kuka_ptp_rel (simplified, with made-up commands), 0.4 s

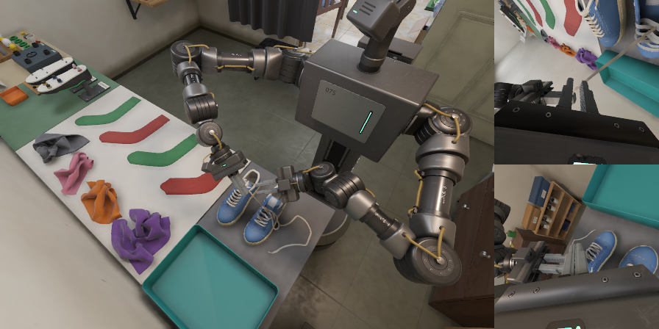R joints 105 46 -104 113 -32 16 -51, 530 -104 267, 14 75 -64, 66 -55 -51, 0. L joints 78 21 -85 129 -35 -52 -39, 479 -80 238, 54 -74 -40, 54 67 -50, 14. Torso joints 720. Base. Camera 767 147 920, -41 -39 -83, -65 76 -4

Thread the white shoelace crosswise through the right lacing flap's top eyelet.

R: PTP_REL {A1 -0.50, A2 0.77, A3 0.25, A4 1.20, A5 0.91, A6 -2.11, A7 0.24}
R: GRIP(0.4)
L: PTP_REL {A1 0.89, A2 -1.23, A3 1.22, A4 -5.05, A5 0.37, A6 3.84, A7 -1.49}
L: GRIP(11.2)
